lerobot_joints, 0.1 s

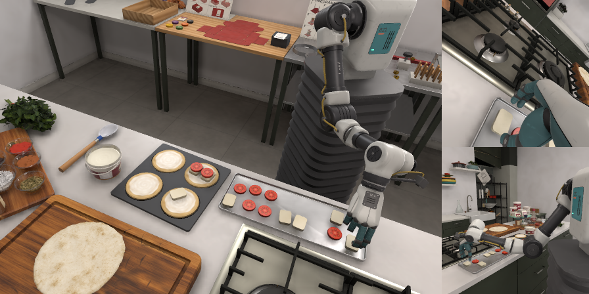R joints 31 0 76 -22 -77 36, 590 -293 58, 0 0 -100, 80 -60 0, 54, tips 15 12 124, 24 81 126, 7 81 125, -10 40 66, -21 39 60. Torso joints 449. Base. Camera 977 -815 758, -74 21 -64, 22 97 6
{"j1.pos": 30.8, "j2.pos": 0.1, "j3.pos": 76.3, "j4.pos": -22.1, "j5.pos": -77.1, "j6.pos": 36.3, "grip.pos": 56, "thumb_x.pos": 15.2, "thumb_y.pos": 12.4, "thumb_z.pos": 124.4, "index_x.pos": 23.8, "index_y.pos": 80.8, "index_z.pos": 125.7, "middle_x.pos": 6.9, "middle_y.pos": 81.2, "middle_z.pos": 125.2, "ring_x.pos": -9.8, "ring_y.pos": 39.9, "ring_z.pos": 66.3, "little_x.pos": -21.0, "little_y.pos": 39.5, "little_z.pos": 59.8, "t1.pos": 448.9, "forward.pos": 0.0, "left.pos": 0.0, "turn_left.pos": 0.0}

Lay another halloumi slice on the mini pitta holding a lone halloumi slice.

{"j1.pos": 29.6, "j2.pos": 0.0, "j3.pos": 74.2, "j4.pos": -22.4, "j5.pos": -73.8, "j6.pos": 37.7, "grip.pos": 56, "thumb_x.pos": 15.3, "thumb_y.pos": 11.7, "thumb_z.pos": 124.4, "index_x.pos": 23.8, "index_y.pos": 81.5, "index_z.pos": 125.7, "middle_x.pos": 6.8, "middle_y.pos": 81.3, "middle_z.pos": 125.2, "ring_x.pos": -9.9, "ring_y.pos": 39.8, "ring_z.pos": 66.1, "little_x.pos": -20.7, "little_y.pos": 39.5, "little_z.pos": 60.0, "t1.pos": 448.9, "forward.pos": 0.0, "left.pos": 0.1, "turn_left.pos": 0.0}
